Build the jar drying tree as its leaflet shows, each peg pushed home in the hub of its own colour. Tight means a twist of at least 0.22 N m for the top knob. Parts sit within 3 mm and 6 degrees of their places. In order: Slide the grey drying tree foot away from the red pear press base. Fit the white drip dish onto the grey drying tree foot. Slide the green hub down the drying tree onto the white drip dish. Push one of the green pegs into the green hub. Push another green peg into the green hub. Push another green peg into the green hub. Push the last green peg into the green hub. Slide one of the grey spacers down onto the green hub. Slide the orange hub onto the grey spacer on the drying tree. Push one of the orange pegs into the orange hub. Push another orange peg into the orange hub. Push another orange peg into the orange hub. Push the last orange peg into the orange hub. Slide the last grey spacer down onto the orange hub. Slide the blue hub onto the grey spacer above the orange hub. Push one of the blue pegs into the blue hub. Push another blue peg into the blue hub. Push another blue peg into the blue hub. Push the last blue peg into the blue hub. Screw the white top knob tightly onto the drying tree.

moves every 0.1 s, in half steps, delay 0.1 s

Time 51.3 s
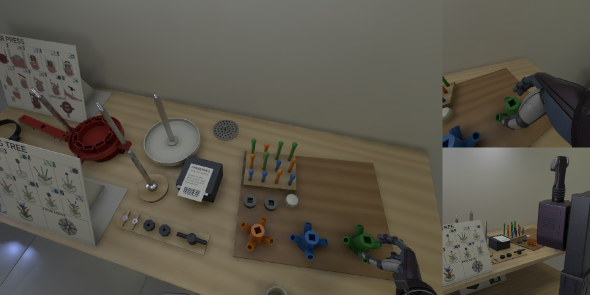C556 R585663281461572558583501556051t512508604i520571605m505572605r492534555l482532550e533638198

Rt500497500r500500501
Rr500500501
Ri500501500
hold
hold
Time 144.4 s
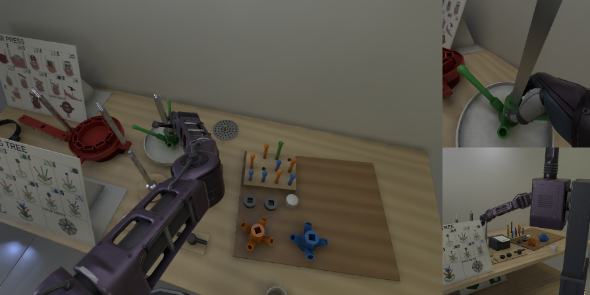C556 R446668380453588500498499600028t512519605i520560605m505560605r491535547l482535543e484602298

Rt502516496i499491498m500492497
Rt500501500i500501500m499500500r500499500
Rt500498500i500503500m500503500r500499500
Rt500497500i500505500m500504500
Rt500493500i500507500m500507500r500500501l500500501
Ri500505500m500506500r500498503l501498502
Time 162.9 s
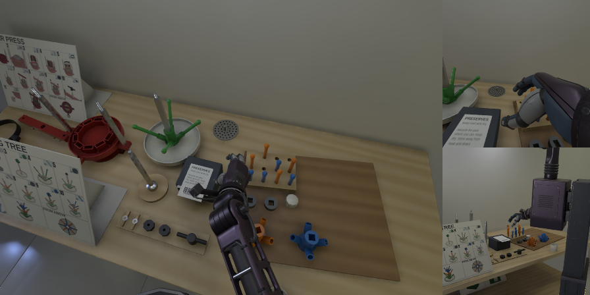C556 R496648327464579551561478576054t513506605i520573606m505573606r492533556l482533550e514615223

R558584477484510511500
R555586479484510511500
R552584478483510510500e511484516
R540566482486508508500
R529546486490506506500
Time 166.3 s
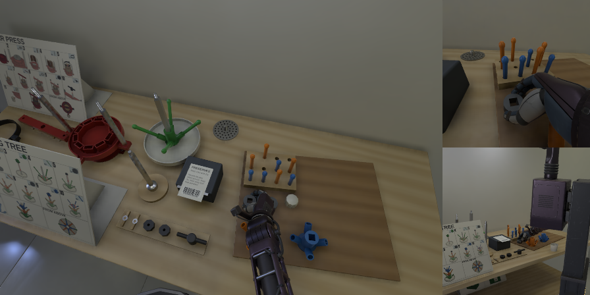C556 R513684320459582540570500571033t513517604i520562605m505563605r492533554l483533548e513617226

Rt500515497i499492499m499491498l500500498
Rr500500498l500500498
Rr500500498l500500498
R497486502m500491498r500500498
R494460506
R482434517500498500500r500501498l500501499
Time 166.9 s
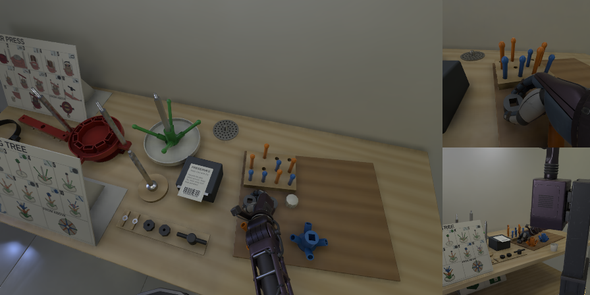C556 R513683320459582540570500571033t513516605i520561606m505563605r492533550l482533545e513617226

R461418533499496498500t501517496
R446414546499494498500l500501499
R439414555500494500500t501519495i499491498m500490497r500501499l500501499e517474543
R436416558500494500500t501521495i499490498m500489497e519470554
R435418557500492500500t501522494m500488496
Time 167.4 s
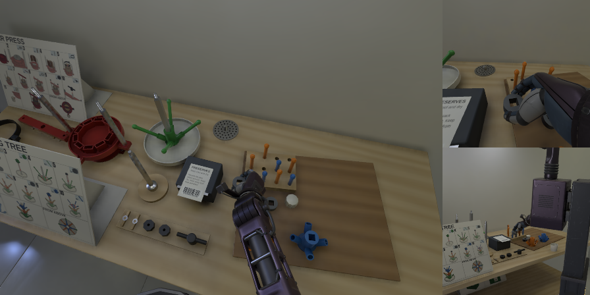C556 R504663329459582539568499574033t513516604i520562606m506563606r492534548l482534543e517610230

R434416558500492500500r499501499
R434416558500492500500
R430422560500492500500
R428430563500492500500
R427438566500494500500
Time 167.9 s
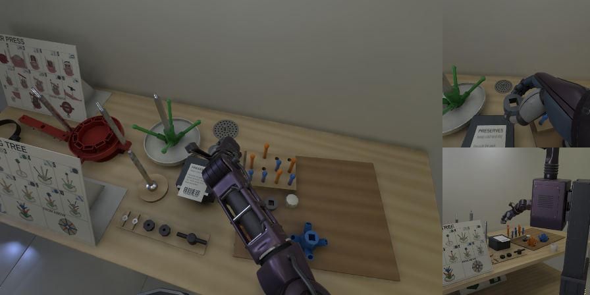C556 R487643344456582536563499578033t513516604i520561606m506563605r491535547l482535543e520603248

R426442569502494499500
R420442570502492499500
R418442571502490499500
R416440572500490500500
R418442571500492500500
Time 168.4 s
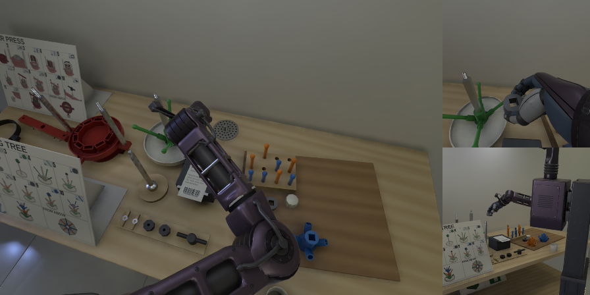C556 R468628361455583533558499582033t513516604i520561606m506563605r491535547l482535543e509608270

R419442568502492499500e433486585
R422444566502492499500e443464578
R436464554503494501500e453464560
R458500535e469488531
R481518515
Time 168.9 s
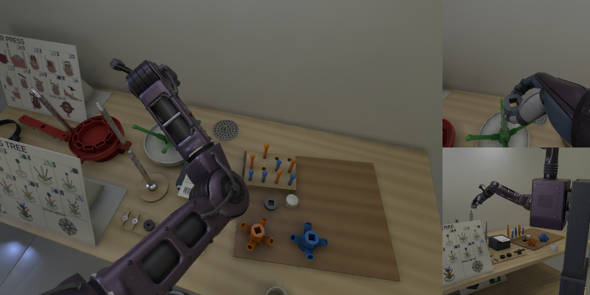C556 R448615378453583529552499586033t513516604i520561606m506563605r491535547l482535543e492604292

R495512503t501518496i499491498m499490497r500501500
Rt501515497i499493499m499491498
hold
hold
Ri499493498
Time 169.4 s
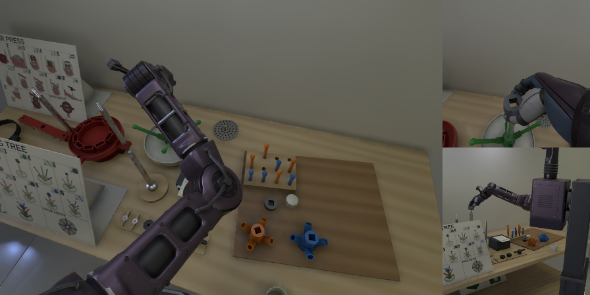C556 R446618381453583530552499586033t513516605i520562606m505563606r491536547l482535543e490605293

hold
hold
hold
hold
R500498496
hold
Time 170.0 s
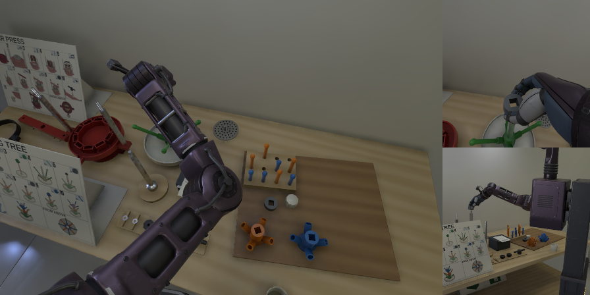C556 R446618381453583530552499586033t513516605i519561605m505563606r491536547l482535543e490605293

hold
hold
R498500497499498498500
R498504497498498497500
R498506497
R498508497500498496500
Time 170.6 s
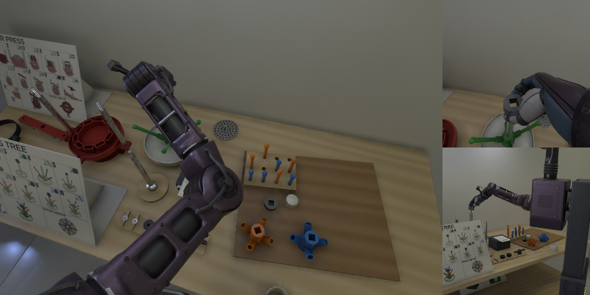C556 R446619380453584529551499586033t513516605i519561605m505563606r491536547l482535543e490605293

R498510497
R498510497
R496510497
R496510497
R499512498
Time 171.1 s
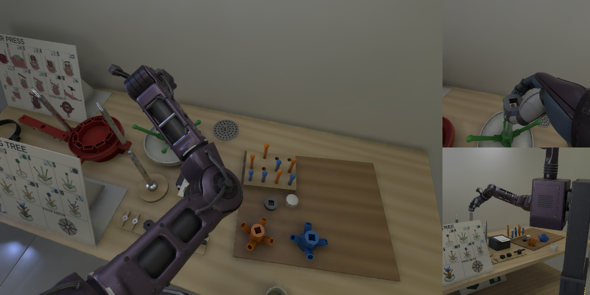C556 R446621380455584528550498586033t513516605i519561605m505563606r491536547l482535543e490606292

R499512498
R499510498
R498510497
R498510497
R498510497
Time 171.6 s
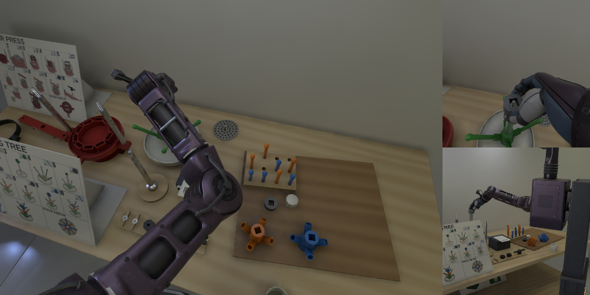C556 R446624380454584528550498587033t513516605i519561605m505563606r491536547l482535543e490607292

R499512498t500517496m500491497
R498514497t500519496i499491499m500489497
Rt500521495i499490498m500488496
R498500497t500516497i500493499m500491497
Rt500517496i499492499m500490497
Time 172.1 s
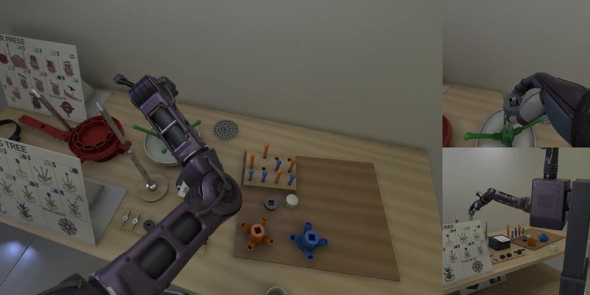C556 R446627380455584528550498586033t513516604i520562605m506563606r491536547l482535543e490609291

Rt500520495i499491498m499489496
Rt500515496i499493498m499491497
R498506497
R499522498t500515497i499493499
R499544498t500516496i499492499m500490497
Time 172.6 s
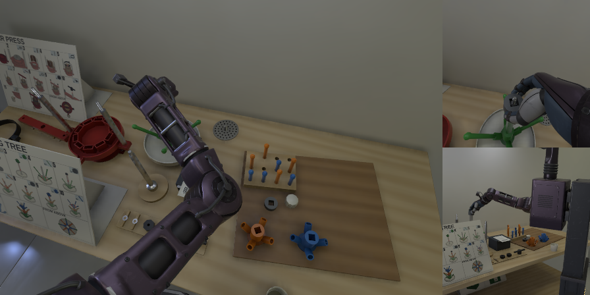C556 R446628380454584528550498586033t513516604i520562605m505563605r491536547l482535543e490609291

R499564498t500515497i499493499
R498578497m500491498
R498584497
R498586497t500517497i499492499
R501586497t500519496m500489497e487526489
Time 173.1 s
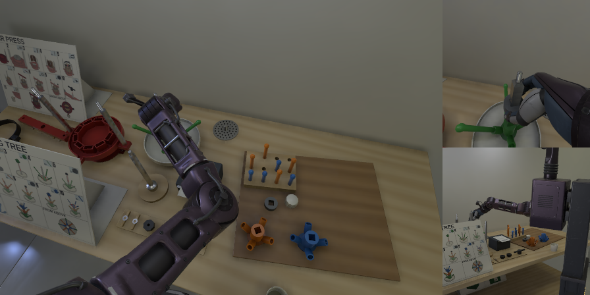C556 R446644380454584528550498587033t512516604i520562605m506563605r491536547l482535543e488615288

R498576497t501521495i499490498m500488496
R498560497t501522494
R498538497
R500518496
hold
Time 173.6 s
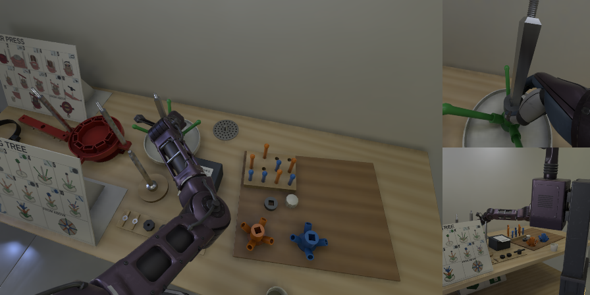C556 R446662380454584528550498587033t512517604i520562606m506563605r491536547l482535543e484621286

R499498498
hold
hold
Rt501514497i499492498m499490497
hold
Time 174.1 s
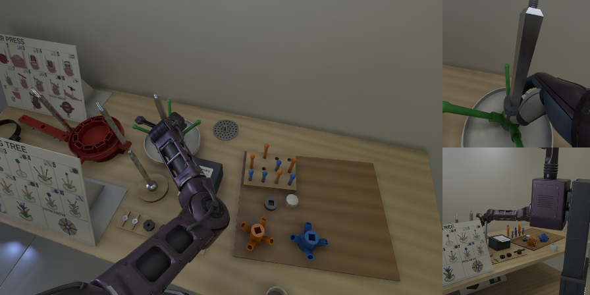C556 R446663380455584528550498586033t512517604i520562605m506563605r491536547l482535543e484621286

Rt500508499i500496500m500495499
Rt500501500i500500501m501500500
Rt500499500i500502500m501503500
Rt500497500i500504500m500504500
Rt500496500i500505500m500504500
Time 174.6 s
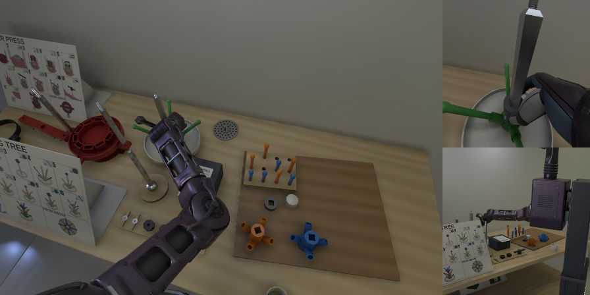C556 R446663380455584528550498586037t512515605i520563606m507565605r491536547l482535543e484621286

Ri500504500
Rm500501500r500499503l500499503
Rm499499500
R502490495t500497500i500503500m499503500r500497504l501498503
R510476490m499503500r500499505l501499504
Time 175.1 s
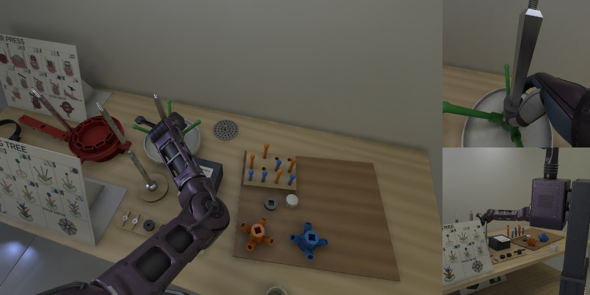C556 R446662380455584528550498586044t512511605i520568606m506568606r491535550l482534545e484621286

R520460487
R527448483l500500503
R526450481r500500502
R520460482
R510474490
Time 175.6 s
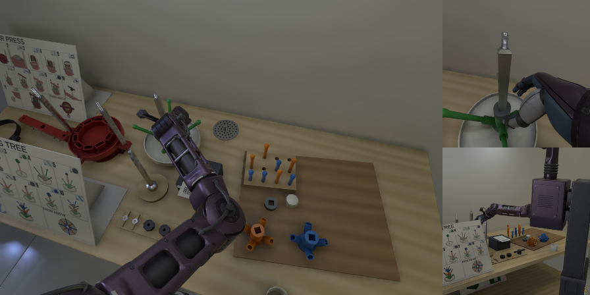C556 R452652377455584529550498586049t512508605i520571606m505571606r491534555l482533550e491618283

R503488496
hold
R499498498
hold
hold
R497500495
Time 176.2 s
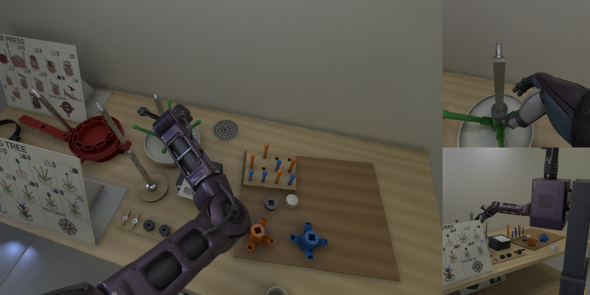C556 R453650376455584528550498586050t512508605i520571606m505571606r491534555l482533550e493616283

R492502486499500503500
R492502473499502507500e503522477
R494502460500504509500e502538462
R505500447501508511500e502550446
R520496438503514510500e504550434
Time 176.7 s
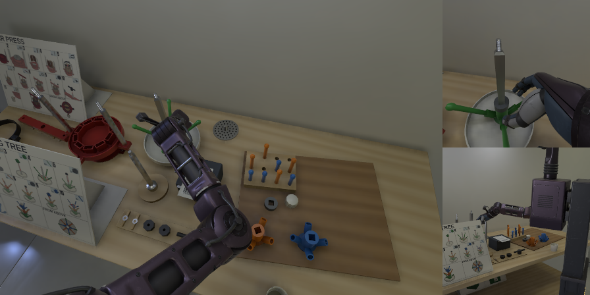C556 R452650370451582529552501585050t512508605i520571606m505571606r491534555l482533550e494620279

R540494432504518507500e507548423
R560490427505522504500e509544413
R574488427504524503500e509536413
R579486428503526498500e508526415
R576484435503524494500e509518426
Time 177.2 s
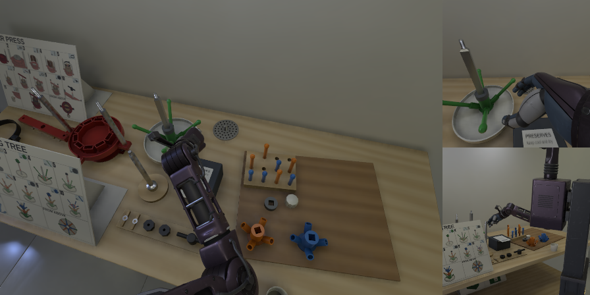C556 R466648353453578541566501575050t512508605i520571606m505571606r491534555l482533550e496631258

R564486446503520494500e507512439
R541490463502514495500e504506461
R518494483
R503498496
hold
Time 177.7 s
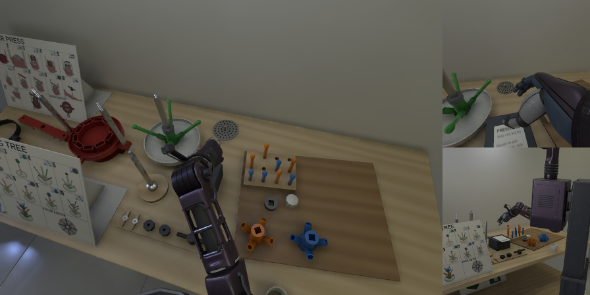C556 R479645343462579548575497566050t512508605i520571606m505571606r491534555l482533550e497634245

hold
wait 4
R497500502
hold
hold
hold
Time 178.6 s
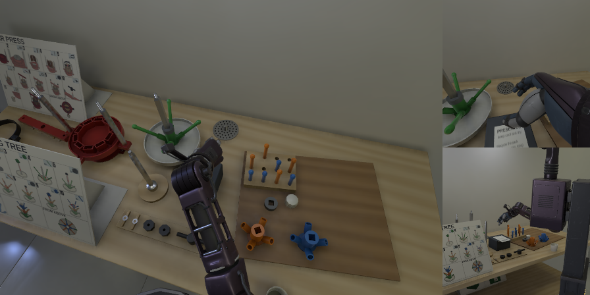C556 R478645343462579547575497566050t512508605i520571606m505571606r491534555l482533550e497634246

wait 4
R511506482501504502500
R527514462503510501500
R542522440504516503500
R552526425505522504500
R559530417505524504500
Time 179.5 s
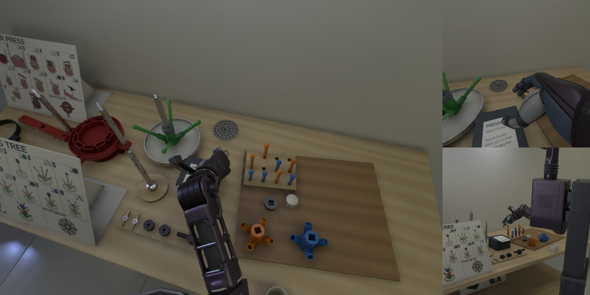C556 R485649335464578552580497559050t512508605i520571606m505571606r491534555l482533550e497635237

R559532417504524503500e481500401
R559532417504522503500
R558532419505522504500
R560532419505524504500
R560532418505524504500
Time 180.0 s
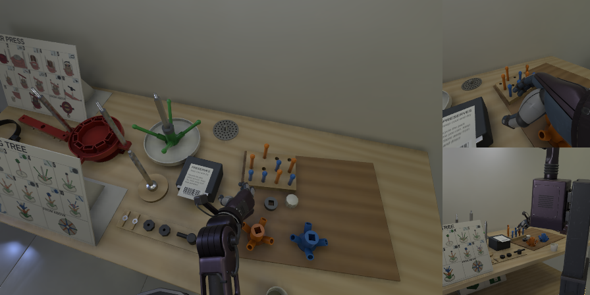C556 R503657312474574562592499540050t512508605i520571606m505571606r491534555l482533550e489635207

R556530420506524503500e465484428
R552530425504522503500e469484440
R543524442504518503500
R530516460503512501500
R514508481
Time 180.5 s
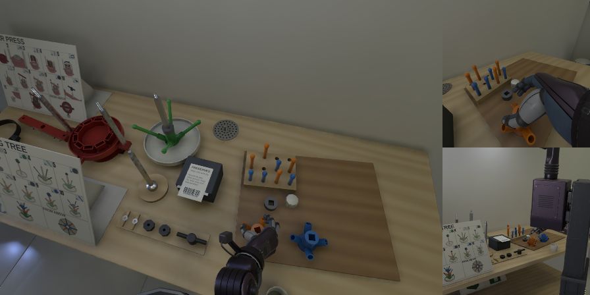C556 R515663296482571568597500525050t512508605i520571606m505571606r491534555l482533550e482632195

R503504494500502500500
hold
hold
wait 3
R497500504
hold
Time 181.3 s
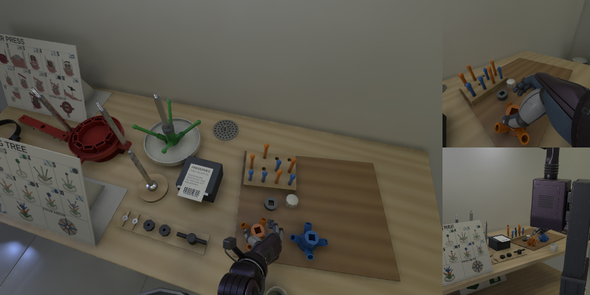C556 R516664294484571569597500523050t512508605i520571606m505571606r491534555l482533550e481632193

hold
hold
R497524504
R497548504
R497556504
R497546502
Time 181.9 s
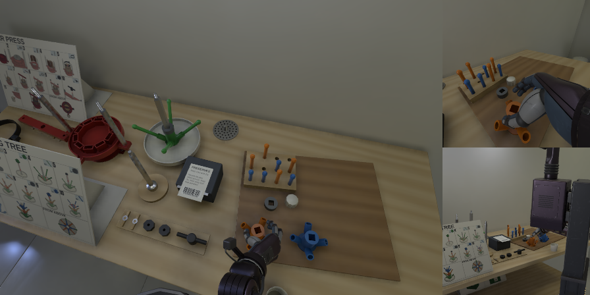C556 R516669294483571569597500523050t512508605i520571606m505571606r491534555l482533550e479634194

R498526501
R497510499
hold
Rt500506500i500496500m500494500
Rt500512500i500490500m500488500
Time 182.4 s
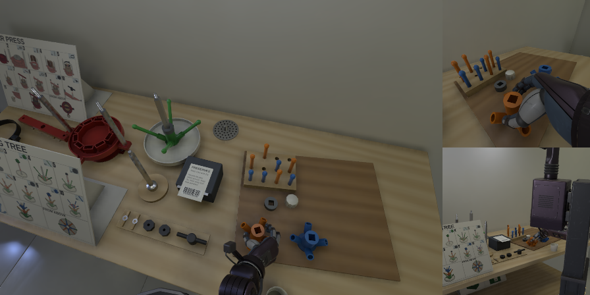C556 R516675294483571569597500523050t512508605i520571606m505571606r491534555l482533550e477636196

Ri500489500m500488500
Rt500511500i500487500m500487500
Rt501503499i500496499m500497499
Rt502516496i499494498m500493497r500500498l500500499
Rt503528491i498490496m499489494l501500498
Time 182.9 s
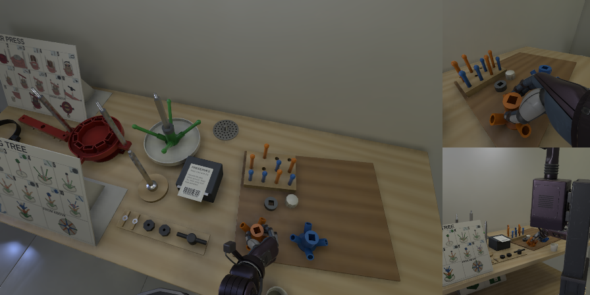C556 R516675294484571569597500523031t512516605i520559606m505560607r491534555l482533550e477636196

Rt503530489i498488496m499486494r500500497
Rt503530489i498485496m499484494l501501498
Rr500500498l501500498
Rt502525492i499486497m500485495r500500498l500500498
Rt501520494i499489497m501488496r500500498l500500498
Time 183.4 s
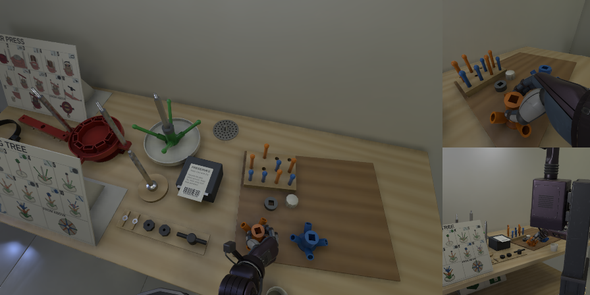C556 R516675294484571569597500523028t513519604i520560605m504561605r492534552l483533547e477636196

Rr500500498l500500498
Rr500500498
R497486504i499490498r500501498l500501498
R495462507500498500500
R484442520500490500500e538478499
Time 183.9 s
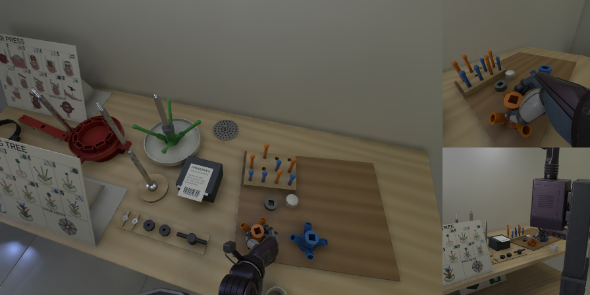C556 R516674295483571569597500523029t512518604i520559605m506561605r492534549l482534544e478635195

R466430542499480498500r500501499l500501499e559472511
R453430560499472498500t502524493i498489497m499487496
R446432571500468500500t502527491i498487496m499485495r500501499
R441436574500466500500t503530490i498486496m499484495
R440434577500466500500i498486496r500501499
